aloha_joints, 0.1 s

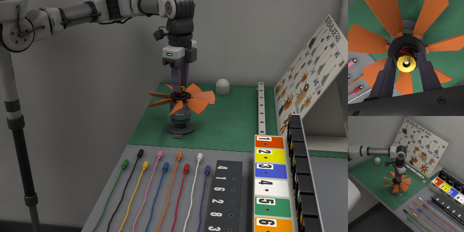R joints -55 92 81 106 85 98 151, 723 21 960, 0 0 -100, 38 92 0, 33. Torso joints 629. Base. Camera 909 -1207 1437, -15 90 -42, 99 16 -1
[-0.967, 1.609, 1.411, 1.849, 1.486, 1.714, 2.644, 0.30, 0.629, 0.000, 0.000, 0.000]

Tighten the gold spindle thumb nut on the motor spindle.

[-0.970, 1.617, 1.414, 1.848, 1.480, 1.708, 2.456, 0.30, 0.629, 0.000, 0.000, 0.000]
